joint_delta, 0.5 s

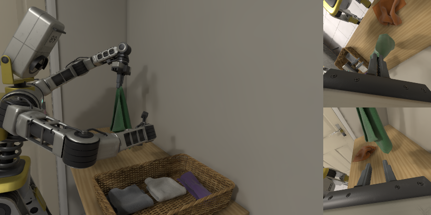R joints 73 56 -82 91 -33 56 -75, 471 -117 189, 0 93 -38, 99 -4 -10, 30. L joints 118 23 -91 58 125 -113 -10, 478 130 394, -20 -19 -96, 79 55 -27, 4. Torso joints 446. Base. Camera 181 -1028 532, 43 88 -21, 90 -43 4

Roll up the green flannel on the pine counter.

R466484529479526511416500 L517477459474523483374498 B500500500
